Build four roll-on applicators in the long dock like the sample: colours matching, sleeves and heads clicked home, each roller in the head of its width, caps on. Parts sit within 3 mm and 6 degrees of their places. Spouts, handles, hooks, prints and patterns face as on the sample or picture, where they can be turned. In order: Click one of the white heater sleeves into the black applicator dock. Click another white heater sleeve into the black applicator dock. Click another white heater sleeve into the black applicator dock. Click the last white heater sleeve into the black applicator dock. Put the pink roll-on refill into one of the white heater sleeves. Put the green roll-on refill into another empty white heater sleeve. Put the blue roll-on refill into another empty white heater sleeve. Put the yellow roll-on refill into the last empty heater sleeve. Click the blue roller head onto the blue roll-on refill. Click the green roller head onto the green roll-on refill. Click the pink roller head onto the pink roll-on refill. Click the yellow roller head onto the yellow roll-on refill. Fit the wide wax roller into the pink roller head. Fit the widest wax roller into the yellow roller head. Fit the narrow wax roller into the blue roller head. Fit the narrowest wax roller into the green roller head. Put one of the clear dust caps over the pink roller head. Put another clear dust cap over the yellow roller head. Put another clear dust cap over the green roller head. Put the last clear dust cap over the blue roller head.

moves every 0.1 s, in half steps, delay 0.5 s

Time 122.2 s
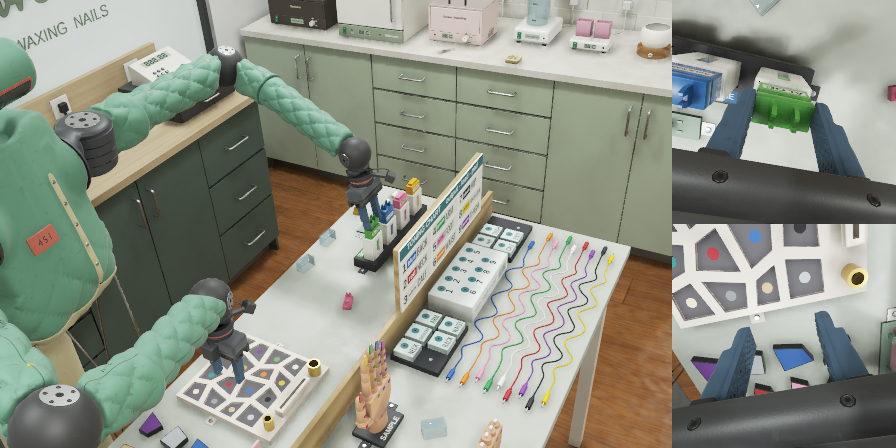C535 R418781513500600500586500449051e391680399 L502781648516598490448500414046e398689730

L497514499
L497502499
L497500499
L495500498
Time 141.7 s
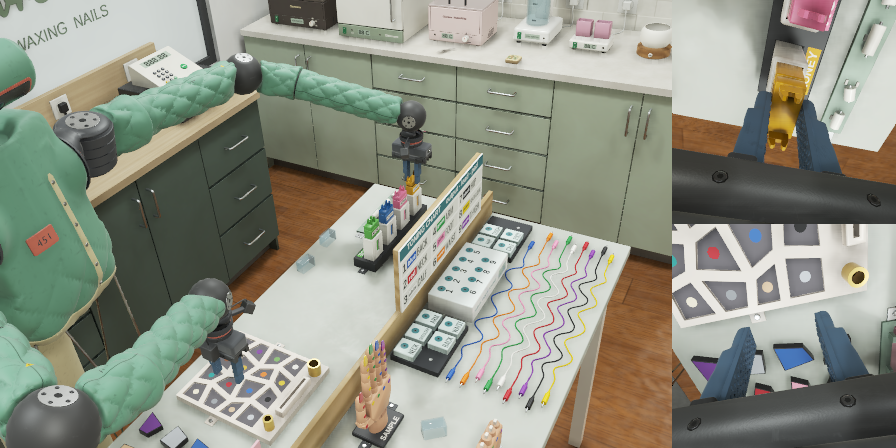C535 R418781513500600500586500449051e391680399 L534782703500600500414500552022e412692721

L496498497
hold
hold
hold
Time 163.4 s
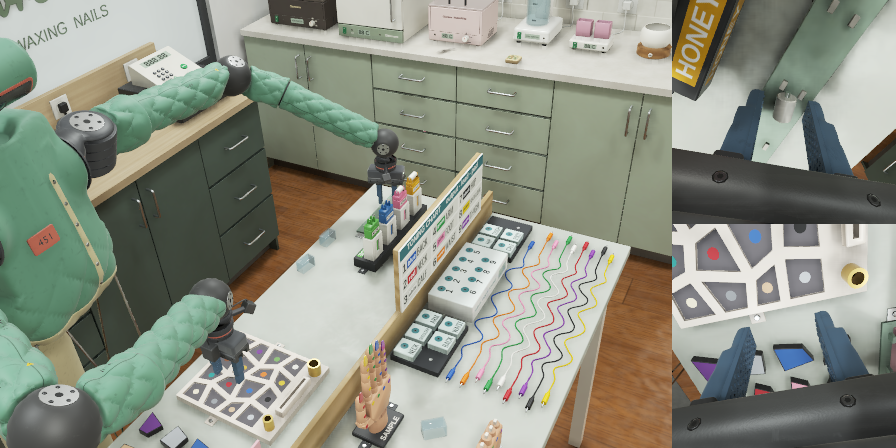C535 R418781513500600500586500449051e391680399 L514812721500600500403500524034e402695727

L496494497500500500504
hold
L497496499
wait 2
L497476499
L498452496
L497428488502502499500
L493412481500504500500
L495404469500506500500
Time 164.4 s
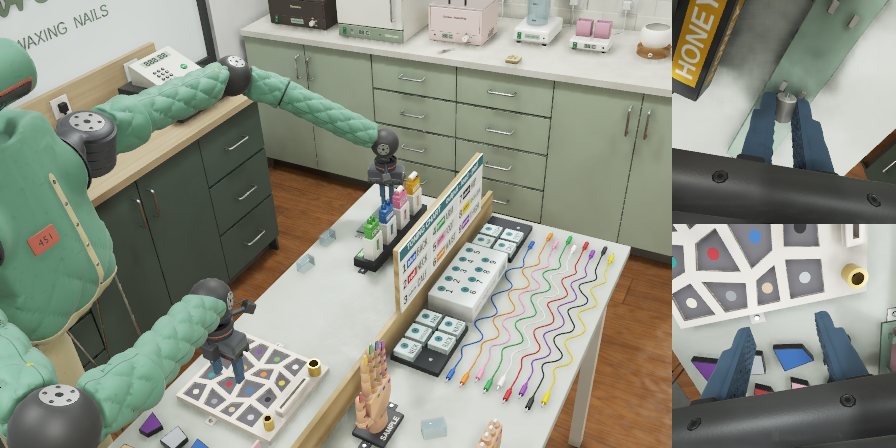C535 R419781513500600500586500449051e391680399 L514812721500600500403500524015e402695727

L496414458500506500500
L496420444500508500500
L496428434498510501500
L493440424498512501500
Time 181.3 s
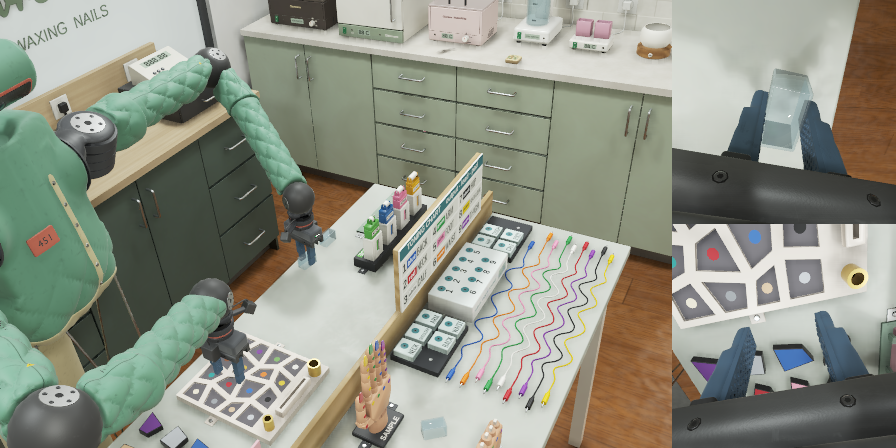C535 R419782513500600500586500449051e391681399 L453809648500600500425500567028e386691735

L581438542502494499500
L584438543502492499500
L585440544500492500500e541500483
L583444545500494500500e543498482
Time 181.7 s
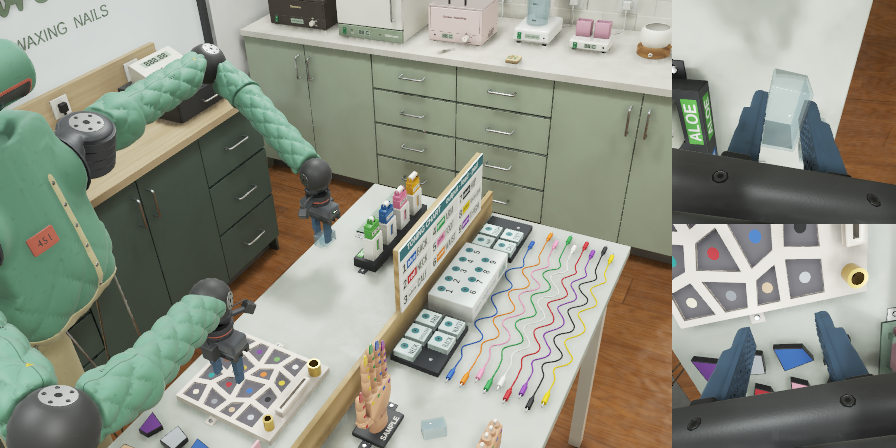C535 R418781513500600500586500449051e391681399 L467795656500600500423500564028e384688736

L585446544501494497500e548500480
L585448546501494497500e553502476
L587452545502494499500
L585462544502494499500
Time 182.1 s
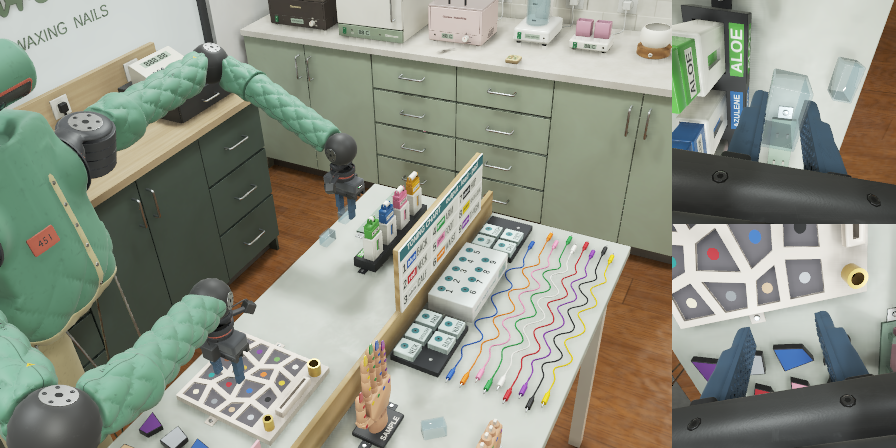C535 R419781513500600500586500449051e391681399 L486782665500600500420500560028e387688735

L573480539502494499500
L558498530
L534514517501496497500
L513518509
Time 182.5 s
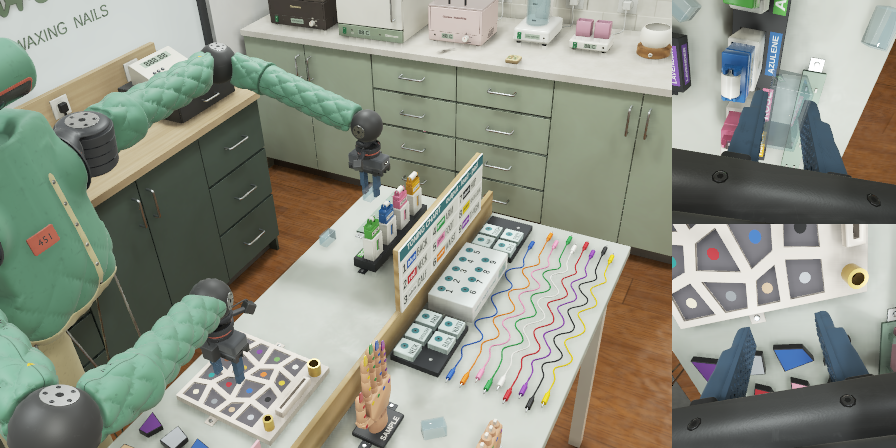C535 R419782513500600500586500449051e391681399 L504771675500600500417500556028e394687732

L502512504
hold
hold
hold
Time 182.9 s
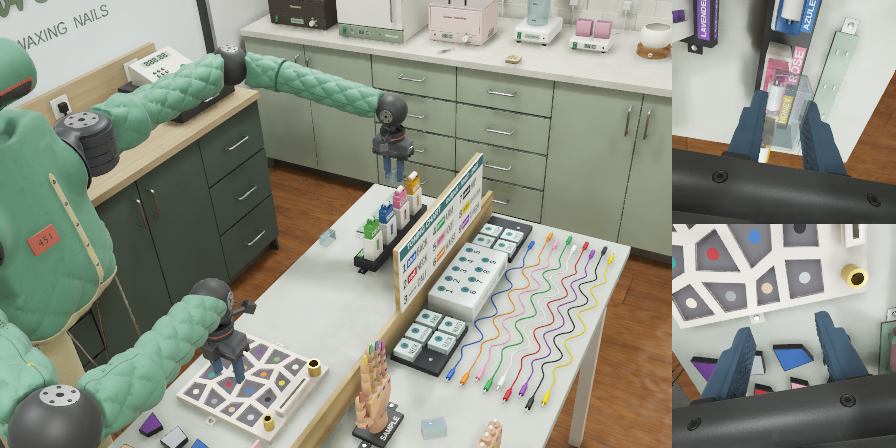C535 R419782513500600500586500449051e391680399 L520767684499600500415499553028e403688727

hold
hold
hold
L496502497
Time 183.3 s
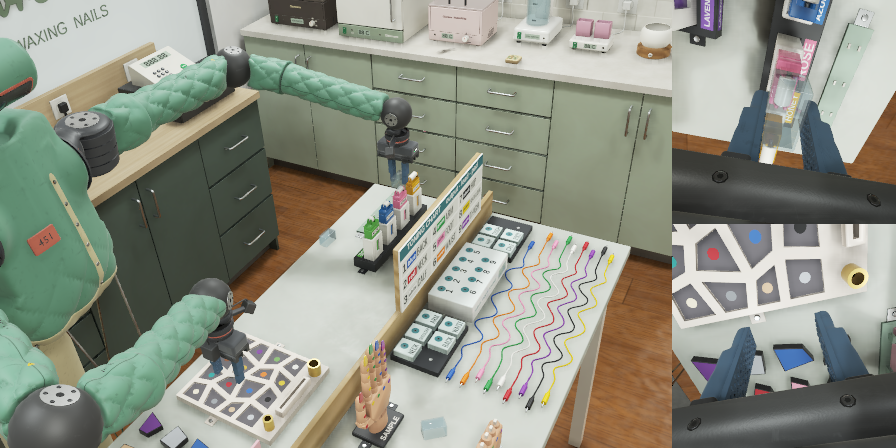C535 R418781513500600500586500449051e391680399 L523771685501600500415500552028e404688726

L496508497
L497514499
L497518499
L497518499
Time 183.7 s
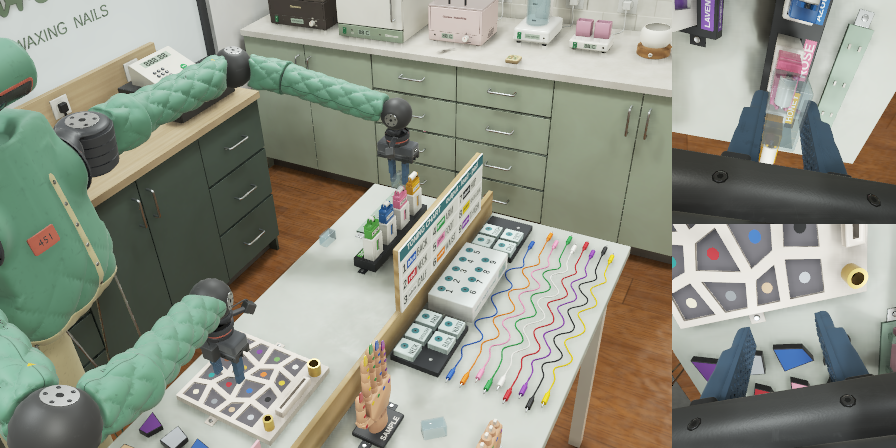C535 R419782513500600500586500449051e391680399 L523771685501600500415500552028e404688726

L497514499
L497510499
L496508500
L496510500
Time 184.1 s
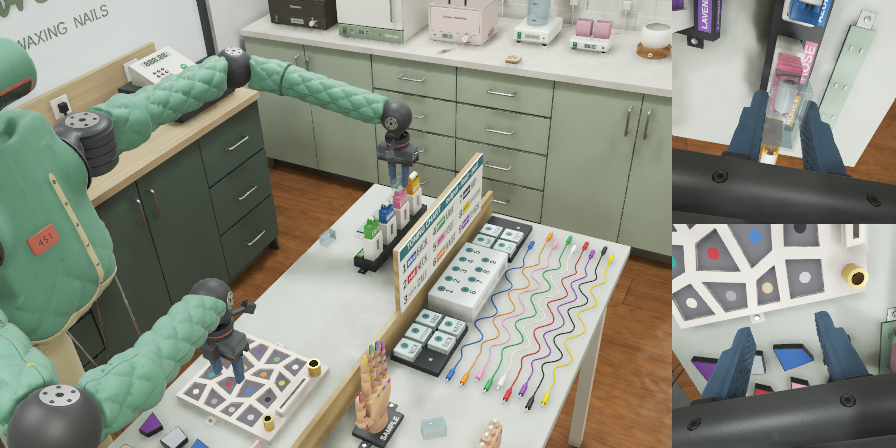C535 R418781513500600500586500449051e391680399 L523774685500600500415500552028e405689726

L497512499
L497516499
L497518499
L497516499
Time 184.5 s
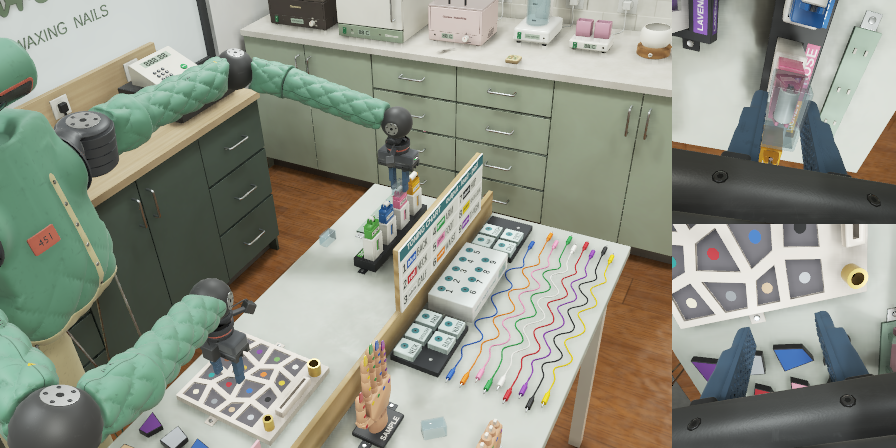C535 R419781513500600500586500449051e391680399 L523777685500600500415500552028e406690726

L499514498
hold
hold
L497506499
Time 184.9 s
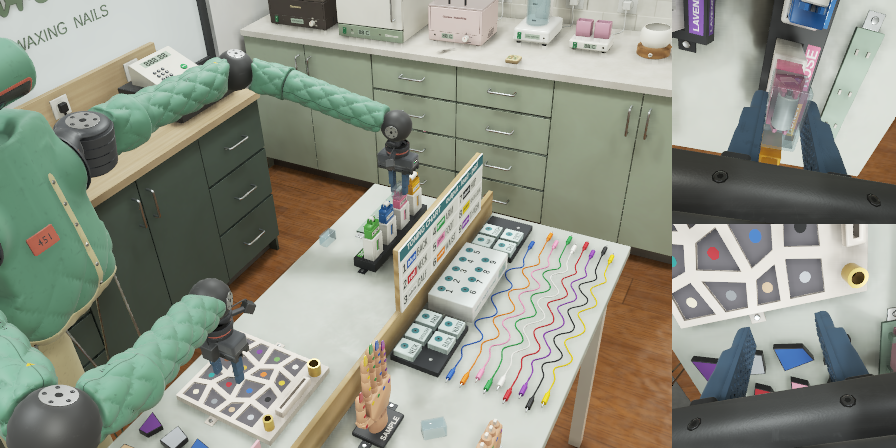C535 R418781513500600500586500449051e391680399 L523780685501600501415500552028e406690725

L497500499
L496498497e515498491
L496498497
hold
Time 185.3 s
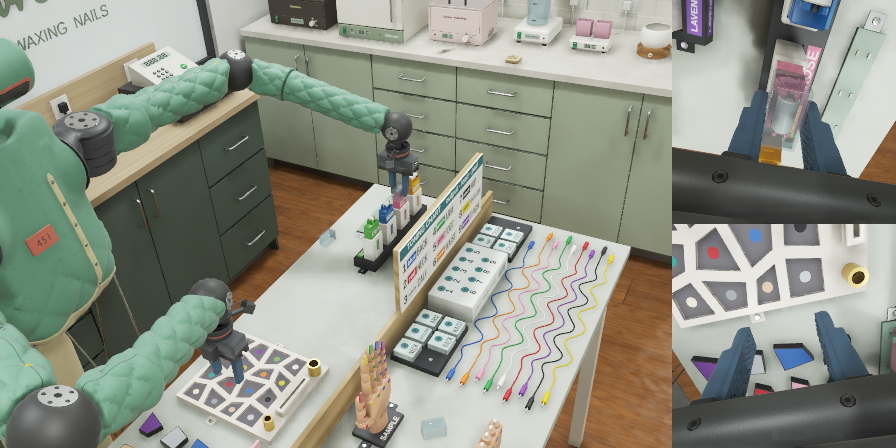C535 R418781513500600500586500449051e391680399 L523781685500600501414500552028e407691725

hold
L496498497500500500519
hold
hold
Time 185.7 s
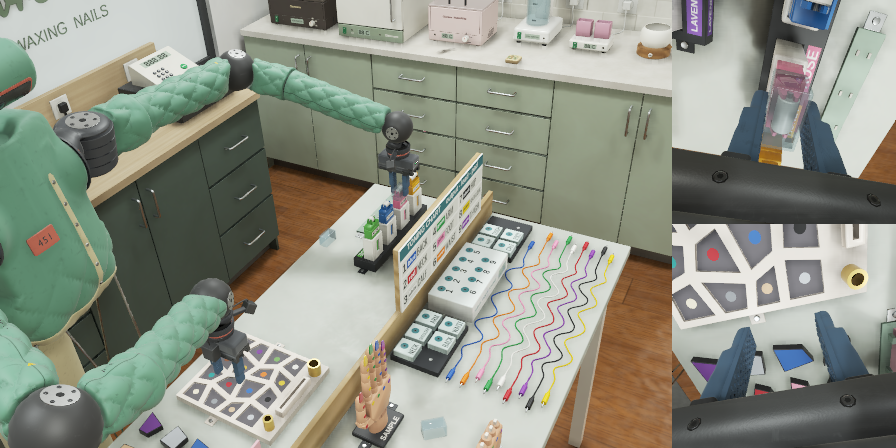C535 R419782513500600500586500449051e391681399 L523781685500600501414500552028e407690725

hold
L497484499
L497464499
L495444498
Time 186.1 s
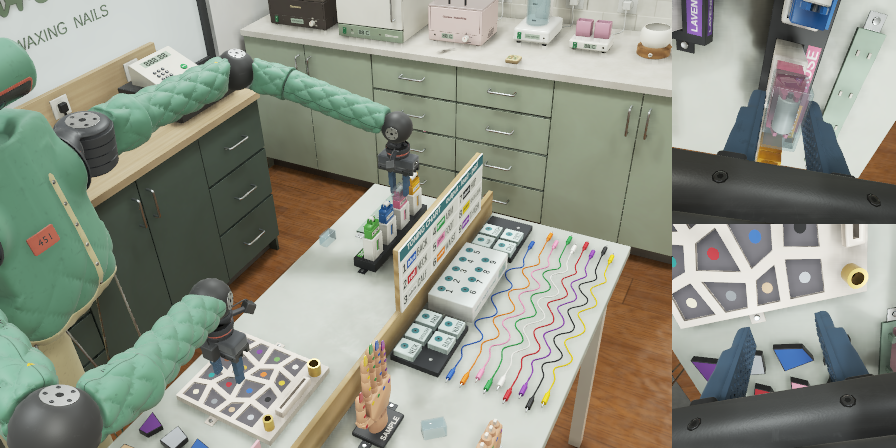C535 R419781513500600500586500449051e391680399 L523781685500600500414500552042e406690725

L490432498
L480438496500502500500
L464462493
L445490490500502500500
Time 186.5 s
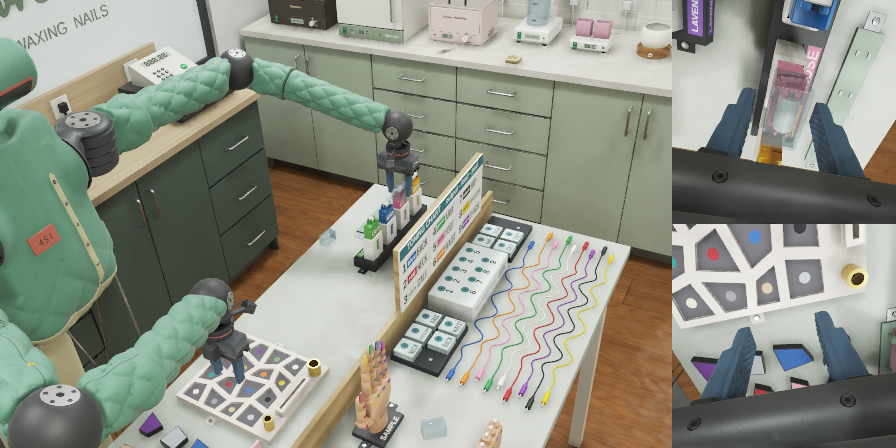C535 R419781513500600500586500449051e391680399 L523780685500600500414500552047e406690725

L425516491500502500500
L413534488
L406542487500504500500
L405540485
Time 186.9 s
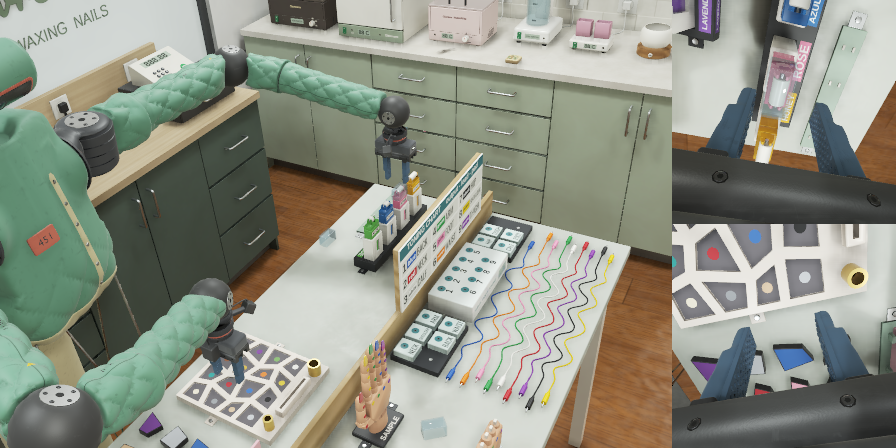C535 R418781513500600500586500449051e391680399 L520768684500600500415500553047e403688727

L403542486498504501500
L407544486498504501500
L410550487
L414556487501502502500
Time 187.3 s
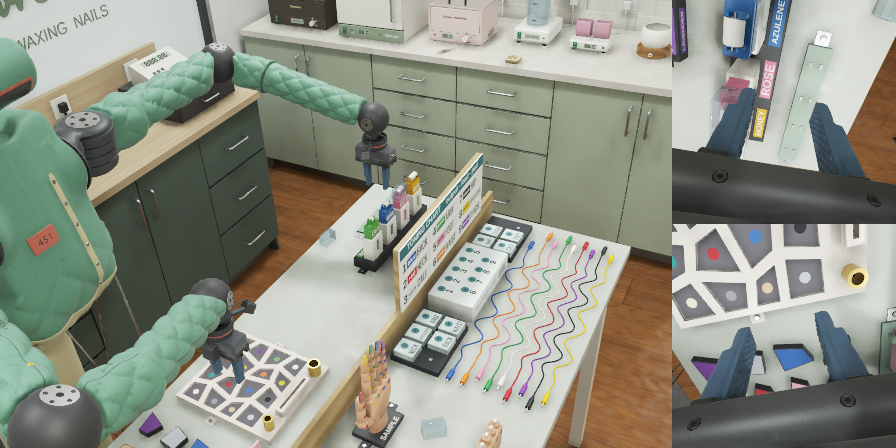C535 R418781513500600500586500449051e391680399 L504773682501600501416500554047e393687733

L417560488500504500500e480504505
L432560487e489506501
L447560491498502501500e505508496
L469550495e517506494
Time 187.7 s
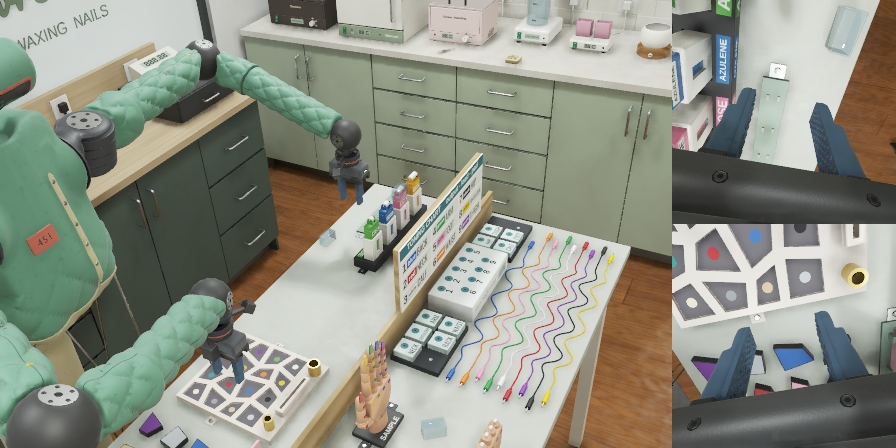C535 R418781513500600500586500449051e391680399 L485783679501600500417500556047e381686738

L483538497e521508493
L491522500e519508493
Le515506495
hold
